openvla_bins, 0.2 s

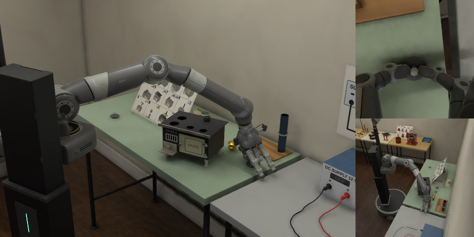R 328 194 2118, 23 87 44, 41 32 -85, 11, tips 0 -19 157, 30 121 161, 0 15 159, -30 121 160. Base. Camera 1057, 0 -91 -41

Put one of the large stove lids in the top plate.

128 123 125 128 128 128 0 128 129 127 128 125 131 128 128 128 128 125 130 128 128 128
